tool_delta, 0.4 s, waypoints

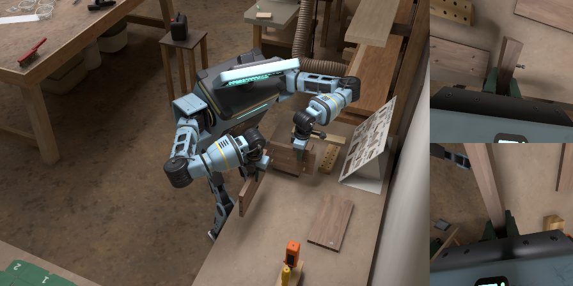R 95 1292 1182, 0 100 -1, 91 -1 -42, 18. L 311 1339 1344, 0 100 -1, -42 -1 -91, 18. Base. Camera 2312, -3 68 73, 100 5 0

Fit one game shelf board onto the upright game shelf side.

R500500498500500500482 L517499566500499500482 B500500500
